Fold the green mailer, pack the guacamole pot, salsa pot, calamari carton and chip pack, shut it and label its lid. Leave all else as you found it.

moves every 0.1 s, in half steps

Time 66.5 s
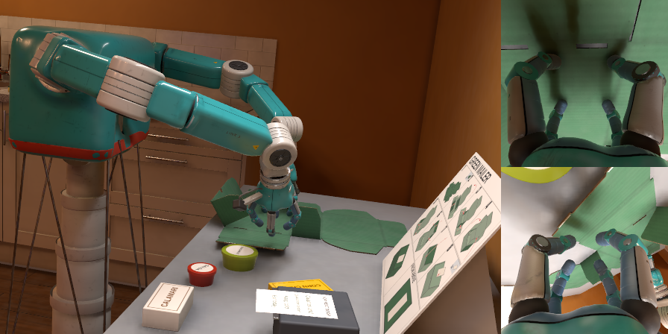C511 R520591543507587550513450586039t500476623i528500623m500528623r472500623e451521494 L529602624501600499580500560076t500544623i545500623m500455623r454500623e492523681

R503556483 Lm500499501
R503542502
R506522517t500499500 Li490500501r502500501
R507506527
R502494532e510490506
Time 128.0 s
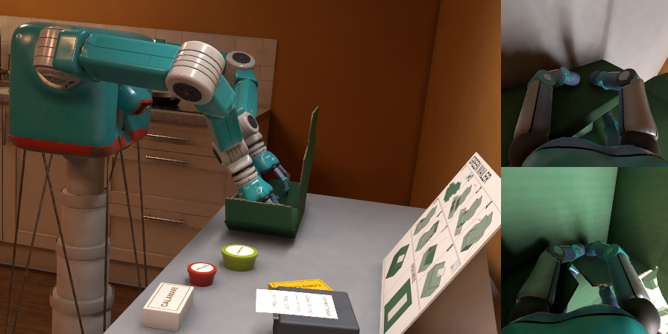C511 R522603577555583492546462420004t500493622i507500622m500510623r493500623e475513527 L530596633558580483570462561024t500519621i517500620m500481620r482500620e493518705

L502526504492504493500i501500501
hold
Lt500501500m500499500r498500500
L501508503501500498500
hold
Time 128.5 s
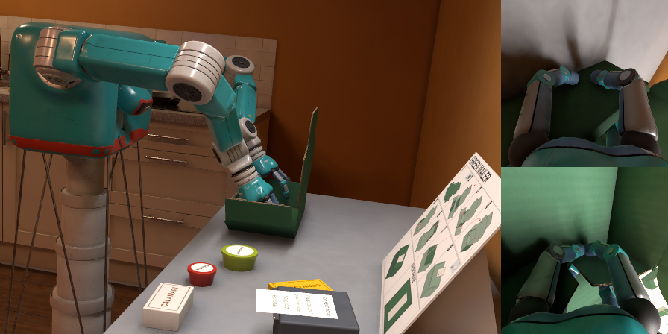C511 R522603577555583492546462420004t500493622i507500622m500510623r493500623e475513527 L531598634560577479570462560027t500520621i518500621m500480621r479500621e492520707

hold
hold
L503500499500500500500
hold
hold
hold
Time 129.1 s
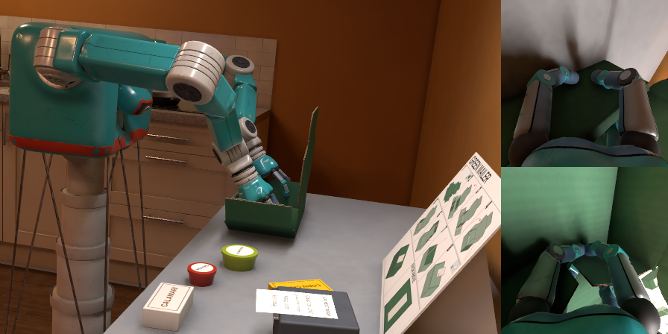C511 R522603577555583492546462420004t500493622i507500622m500510623r493500623e475513527 L531598633560577478571463560028t500520621i519500621m500479621r478500621e492520707

hold
L499506502t500499500i498500500m500502500r502500500
L498510503
L498510503r501500500
L498508503501498498500
L500508504501498498500
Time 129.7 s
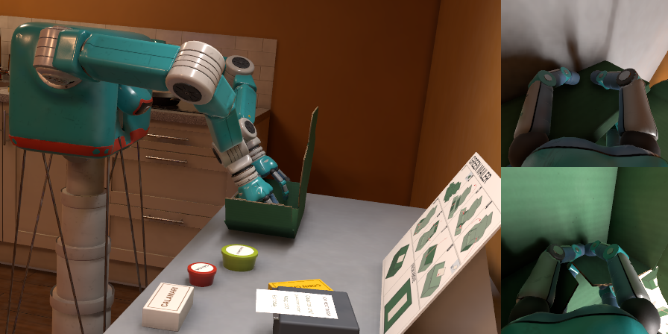C511 R522603577555583492546462420004t500493622i507500622m500510623r493500623e475513527 L530598634560577479570462560026t500520621i518500621m500480621r480500621e492520707

hold
hold
L499512502
L499520502
L498526503
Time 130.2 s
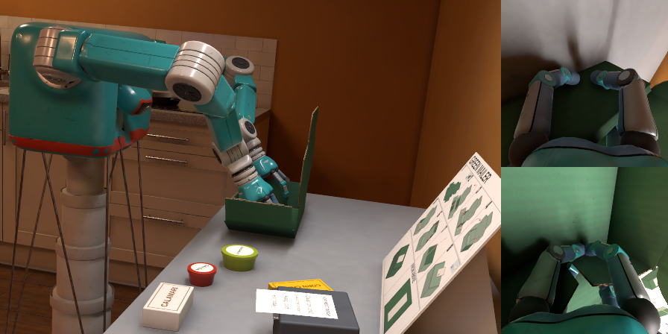C511 R522603577555583492546462420004t500493622i507500622m500510623r493500623e475513527 L530599634560577479570463560026t500520621i517500621m500480621r480500621e492521706

L498532503
L500536504
R499526497 L500538504
hold
hold
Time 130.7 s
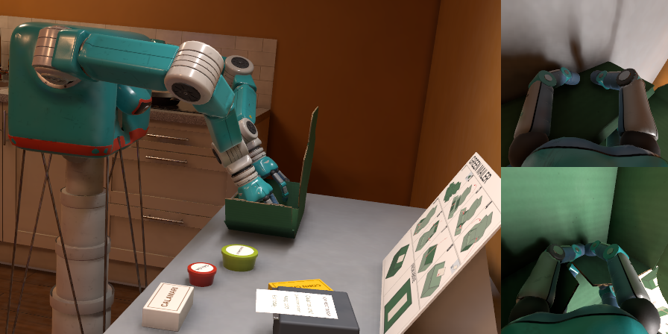C511 R522603577555583492546462420004t500493622i507500622m500510623r493500623e475513527 L530599634558579479571464560026t500520621i517500621m500480621r480500621e492521706

hold
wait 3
Lt500498499i497500498m500503499r503500499
Lt500489495i485500492m500516493r516500493
Lt500480488i473500481m500528482r528500482
Lt500478486i468500475m500532477r530500478
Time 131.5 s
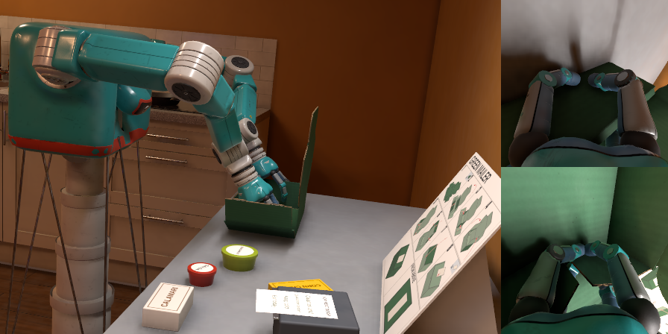C511 R522603577555583492546462420004t500493622i507500622m500510623r493500623e475513527 L530600634557579480571464560014t500514619i516500620m500487618r487500618e492520706

Lm500526480r525500481
L501534503m500523482r523500482
L501536503
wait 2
Lt500486492i474500482m500518488r518500488
Lt500492495i481500488m500511493r511500493
Lt500495497i486500492m500507496r506500496
Lt500497498i489500494m500503498r503500498
Lt500498500i492500496m500501500r501500500
Lt500499500i493500497m500499500r499500500
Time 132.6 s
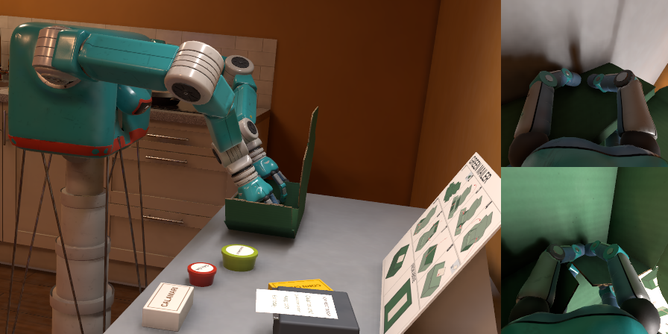C511 R522603577555583492546462420004t500493622i507500622m500510623r493500623e475513527 L530600634557580480571464560013t500515620i516500620m500488618r487500618e492520706

Lt500500501i495500497m500499500r499500500
Li496500498m500499501r498500501
Lt500501500m500498501r498500501
Li497500499r498500501
hold
hold
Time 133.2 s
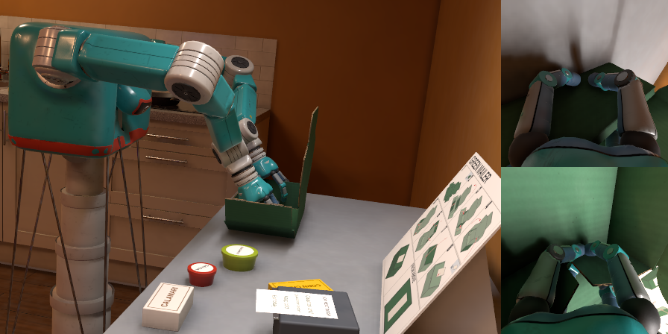C511 R522603577555583492546462420004t500493622i507500622m500510623r493500623e475513527 L530600634557580480571464560017t500516620i516500620m500485619r485500619e492520706

Lt500501501i498500499m500498501r498500501
Lt500502501i499500500m500497501r497500501
Lt500503501i501500500m500496501r496500501
Lm500497501r496500501
Lt500502501i501500500m500497501
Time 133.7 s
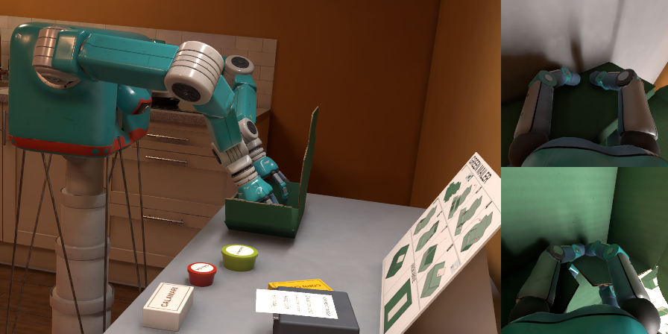C511 R522603577555583492546462420004t500493622i507500622m500510623r493500623e475513527 L530600634557579479571464560023t500519621i517500621m500482620r481500620e492520706

Li501500501r498500501
hold
Li501500501r499500501
L504502500500500500500
hold
